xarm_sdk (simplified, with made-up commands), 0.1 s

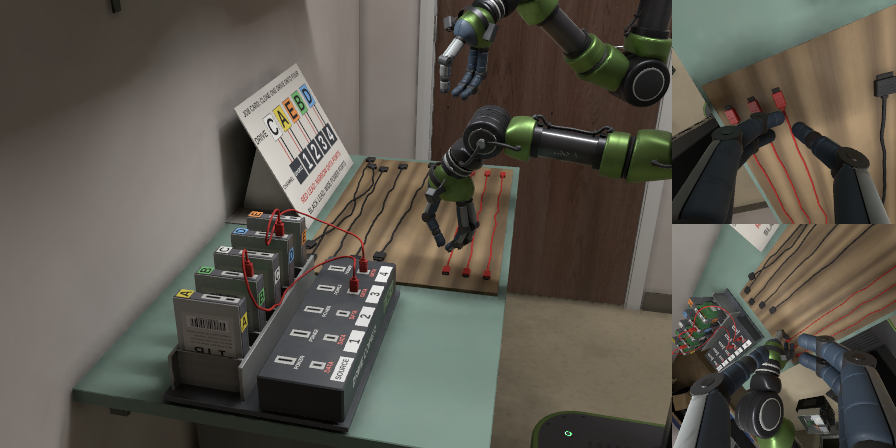R 468 28 323, 27 27 -93, -52 -77 -37, 32, tips 0 -25 146, 12 24 147, -12 24 146. L 446 165 63, -3 6 -100, 91 -41 -5, 13, tips 0 18 145, 12 -8 147, -12 -16 147. Base. Camera 304 1422 690, 25 -87 -43, -96 -27 -2
right.set_servo_cartesian([467.8, 28.1, 322.7, -158.0, -3.6, -35.6])
right.set_gripper_position(213)
right.move_thumb(0.0, -25.0, 145.7)
right.move_index(11.5, 23.6, 146.8)
right.move_middle(-11.5, 23.7, 146.4)
left.set_servo_cartesian([445.7, 165.0, 63.2, -177.2, -2.2, 65.4])
left.set_gripper_position(85)
left.move_thumb(0.0, 17.5, 145.5)
left.move_index(11.5, -8.0, 146.7)
left.move_middle(-11.5, -16.3, 146.6)
base.move(0.0, 0.0, 0.0)

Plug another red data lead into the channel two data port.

right.set_gripper_position(216)
right.move_thumb(0.0, -25.3, 145.8)
right.move_index(11.5, 23.7, 146.9)
right.move_middle(-11.5, 24.0, 146.5)
left.set_servo_cartesian([447.7, 183.0, 45.6, -177.7, -2.1, 66.0])
left.set_gripper_position(83)
left.move_thumb(0.0, 17.8, 145.4)
left.move_index(11.5, -7.8, 146.7)
left.move_middle(-11.5, -16.1, 146.7)
base.move(0.0, 0.1, 0.0)
